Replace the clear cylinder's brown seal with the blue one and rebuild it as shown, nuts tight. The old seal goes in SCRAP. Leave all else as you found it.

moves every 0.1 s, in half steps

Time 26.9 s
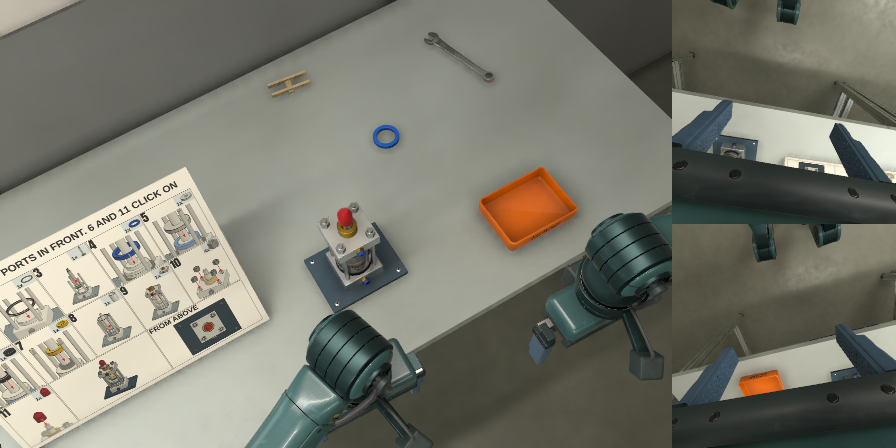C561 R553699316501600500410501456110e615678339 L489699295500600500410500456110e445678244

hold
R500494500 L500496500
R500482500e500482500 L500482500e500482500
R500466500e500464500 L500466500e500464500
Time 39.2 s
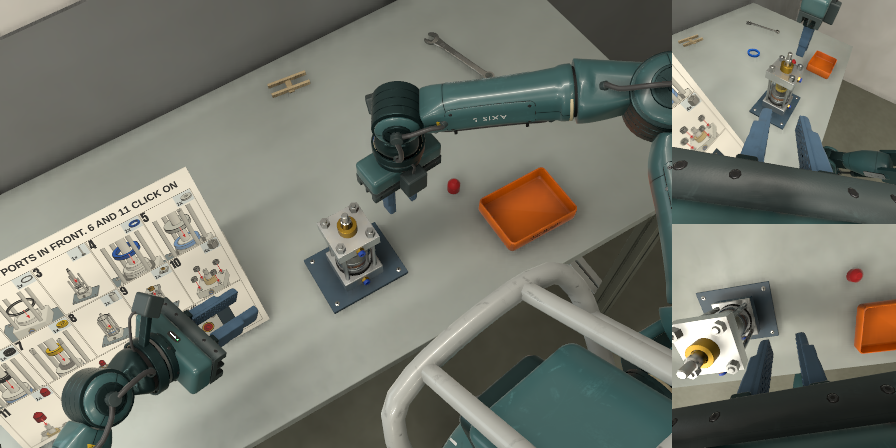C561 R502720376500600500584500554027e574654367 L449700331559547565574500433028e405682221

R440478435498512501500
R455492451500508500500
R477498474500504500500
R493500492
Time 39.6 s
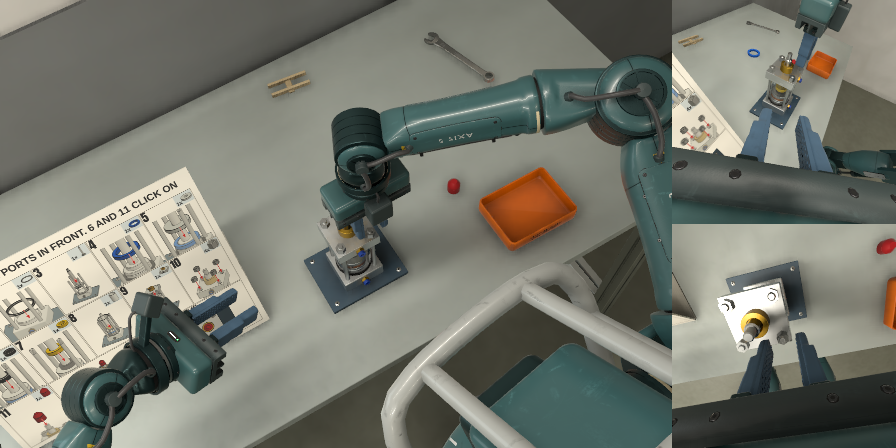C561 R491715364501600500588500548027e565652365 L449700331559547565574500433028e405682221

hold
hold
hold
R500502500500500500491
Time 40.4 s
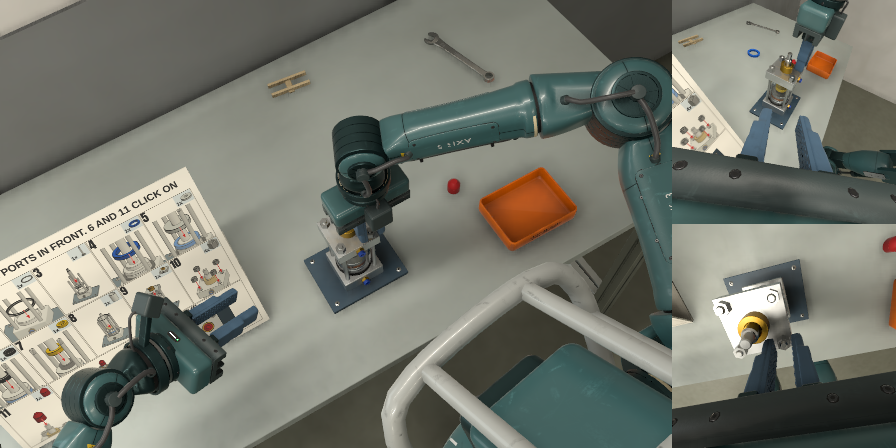C561 R491720364500600500588500548018e564653365 L449700331559547565574500433028e405682221

hold
hold
hold
R500500500501500502482
hold
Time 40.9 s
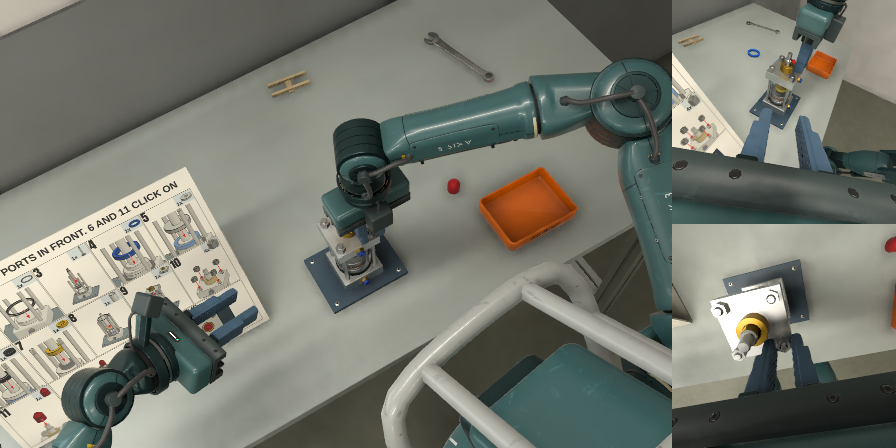C561 R491720364500600500588500548013e565654366 L449700331559547565574500433028e405682221

hold
hold
R500500500500476500500
R500500500500434500500
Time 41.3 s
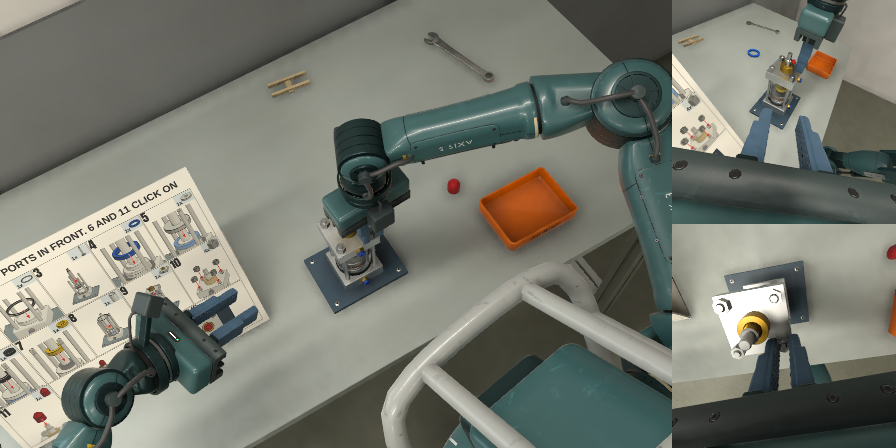C561 R491720364500600500585500553012e565654366 L449700331559547565574500433028e405682221

R498500501500402500500
R498500501502392499500e499512504
R498498501502390499500
R498500501502388499500
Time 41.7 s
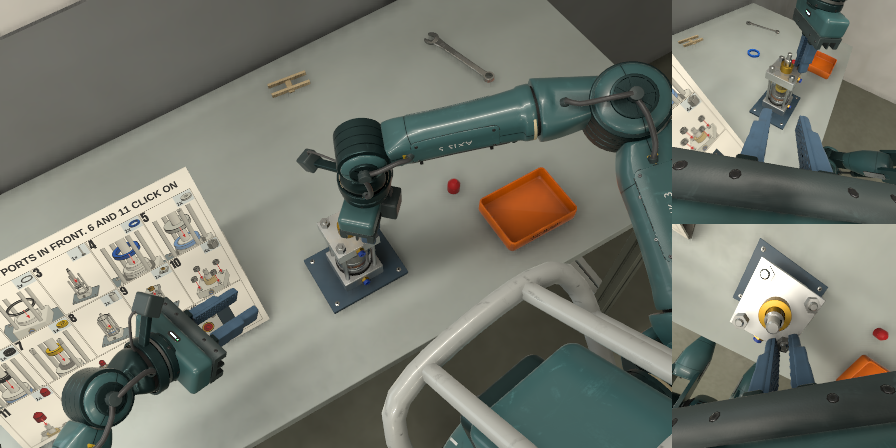C561 R491720364500600500518500598012e565657367 L449700331559547565574500433028e405682221

R498500501500388500500
R498500501500388500500
R497498499500388500500
R497498499500390500500
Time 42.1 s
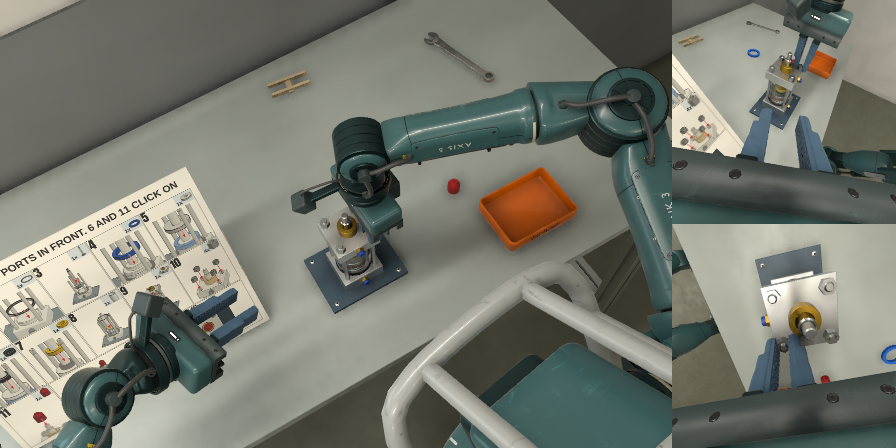C561 R491720364500600500450500587012e565661368 L449700331559547565574500433028e405682221

R497498499500390500500e501508502
R497498499500388500500
R497498499501388502500
R497498499501388502500
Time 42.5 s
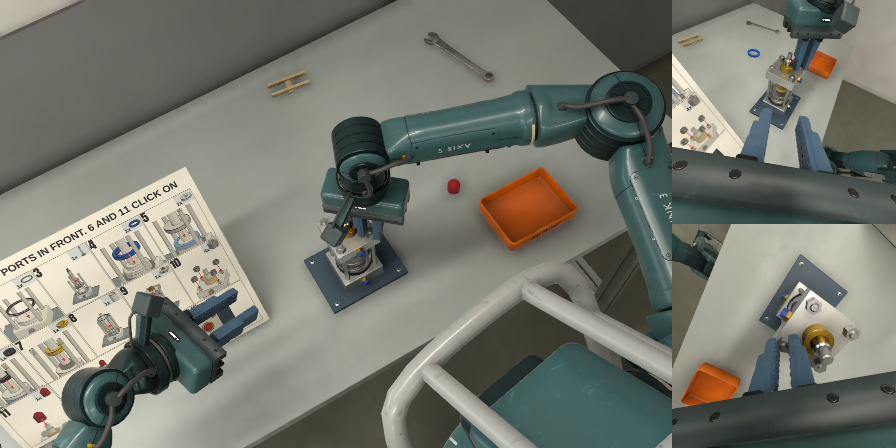C561 R490720364500600500401500516012e565664369 L449700331559547565574500433028e405682221

R497498499502388499500
R497498499502388499500
R499498498500390500500e503506501
R499498498500390500500
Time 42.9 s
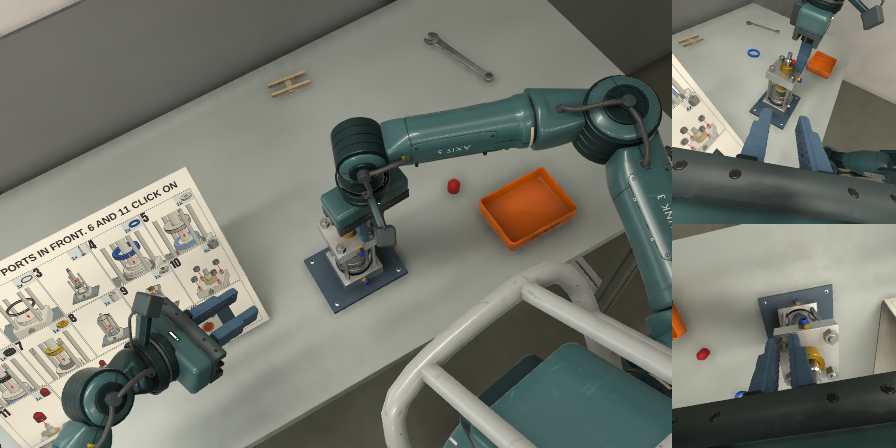C561 R490720364500600500414500449012e565666369 L449700331559547565574500433028e405682221

R499500498500412500500
R499500498500454500500
hold
hold
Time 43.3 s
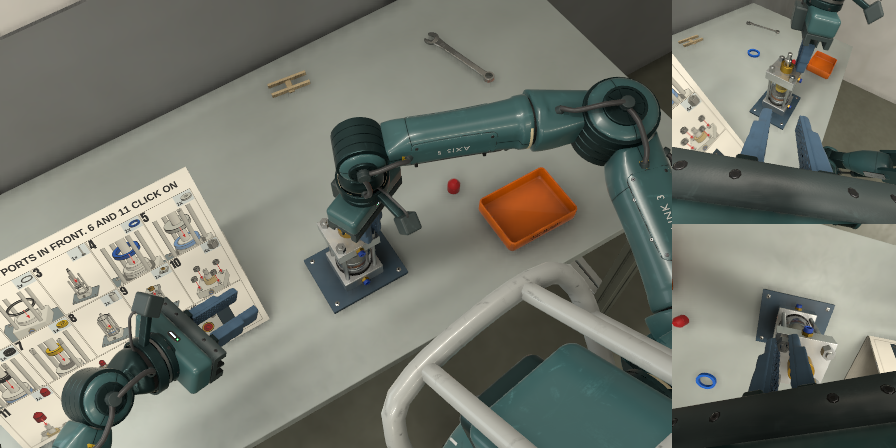C561 R490720364500600500441500419012e565667369 L449700331559547565574500433028e405682221

R499500498500500500514
R499500498500500500506
hold
hold
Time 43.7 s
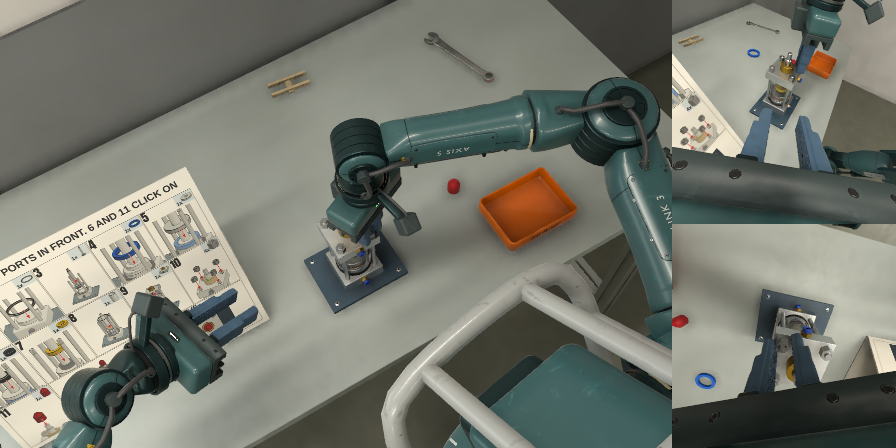C561 R490720364500600500441500419018e565667369 L449700331559547565574500433028e405682221

R501498502500504500500
R500486500500524500500
R502474499500550500500
R502478499500580500500
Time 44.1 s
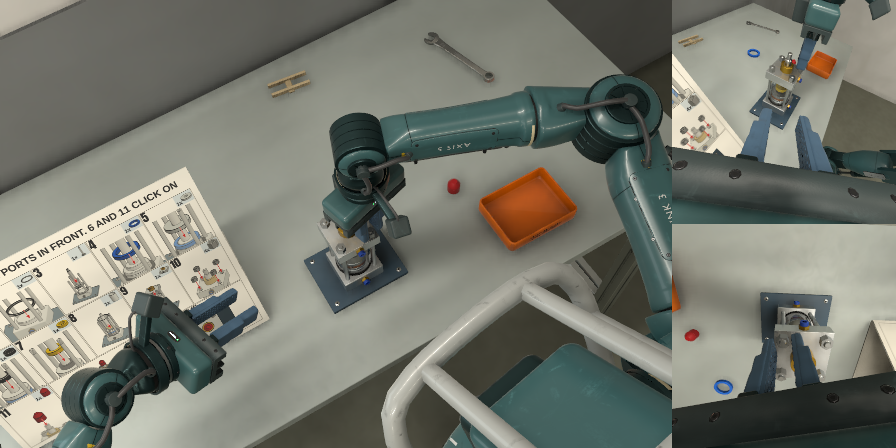C561 R490717364500600500428500431018e565666369 L449700331559547565574500433028e405682221

R500492500498602501500e503482497
R500500500498614501500
R500500500500616500500
R500500500500616500500
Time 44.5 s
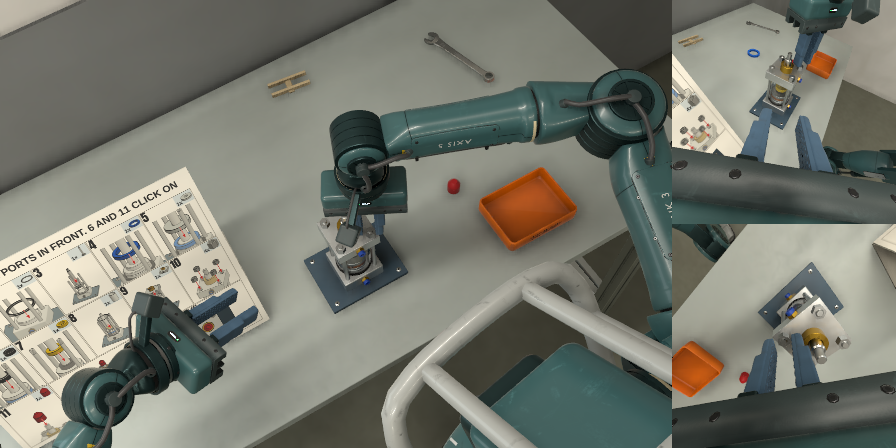C561 R490716364500600500400500500018e565662368 L449700331559547565574500433028e405682221

R500500500498616501500
R500500500498614501500e503482495
R500500500500616500500
R500498500500616500500
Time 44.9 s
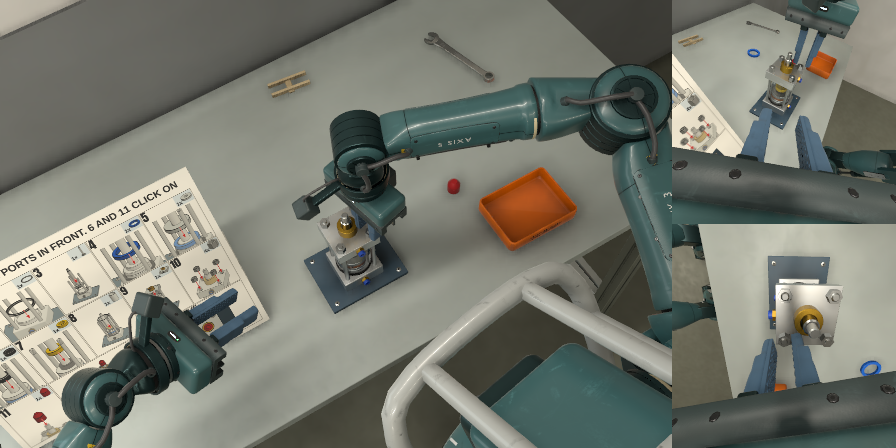C561 R490716364500600500433500574018e565659368 L449700331559547565574500433028e405682221

R500498500500616500500
R500500500498614501500
R500500500498616501500e499478492
R500500500500616500500
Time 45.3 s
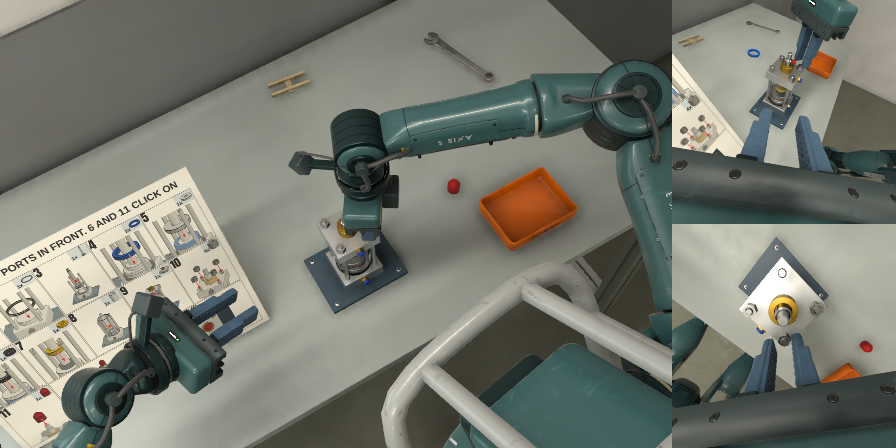C561 R490716364500600499520500598018e565656366 L449700331559547565574500433028e405682221

R500500500500616500500
R500500500500614500500
R500500500498614501500
R500500500498616501500
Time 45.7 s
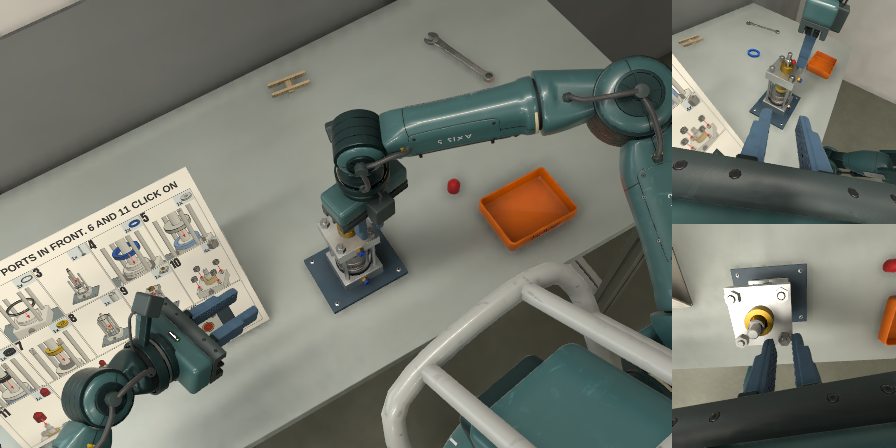C561 R490716364500600500579500561018e565652365 L449700331559547565574500433028e405682221

R500500500500618500500e498474488
R500500500500614500500
R500500500500614500500
R500500500498616501500
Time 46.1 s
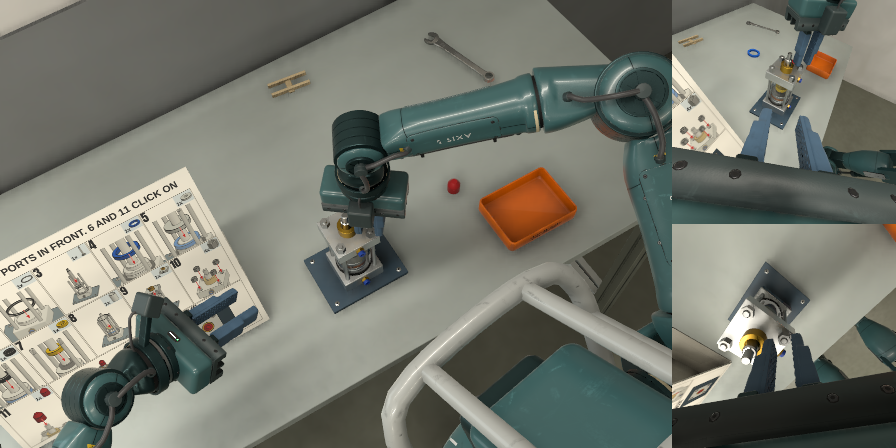C561 R490716364500600500596500472018e564647362 L449700331559547565574500433028e405682221

R500498500498616501500
R500500500498616501500e492470482
R500502500500608500500
R500514500500574500500
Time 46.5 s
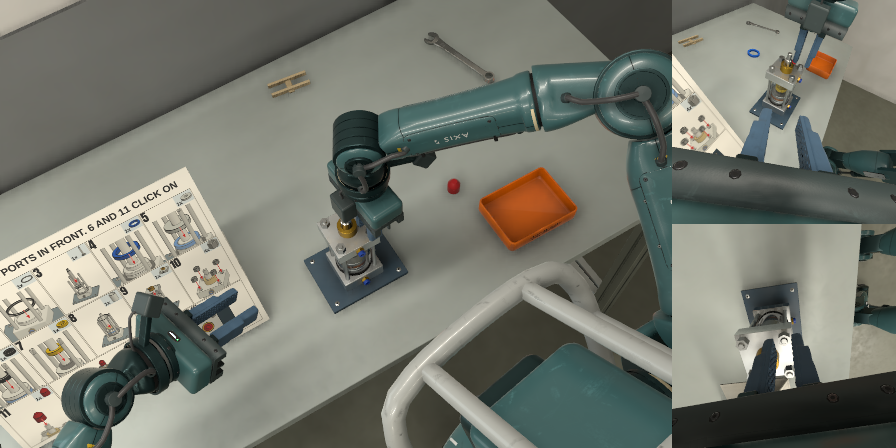C561 R490717364500600500548500412018e563641359 L449700331559547565574500433028e405682221

R500526500500536500500
R500522500500512500500
R500508500
hold
hold
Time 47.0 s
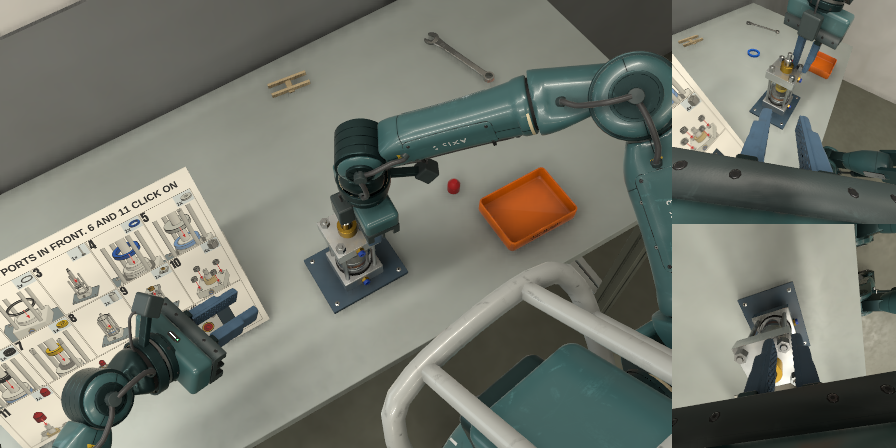C561 R490720364500600500540500408018e562642359 L449700331559547565574500433028e405682221

R500500500500498500482
hold
hold
hold
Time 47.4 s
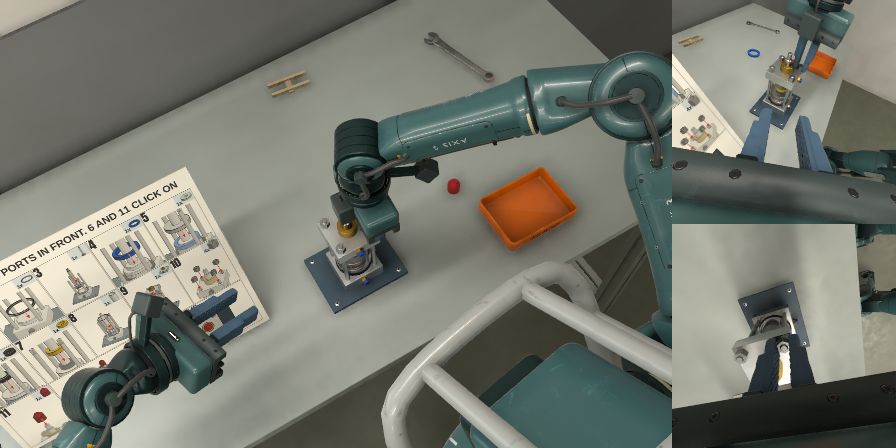C561 R490720364500600500541500409012e562642359 L449700331559547565574500433028e405682221

R500500500500492500500
R500498500500452500500
R500498500500408500500
R500498500500384500500
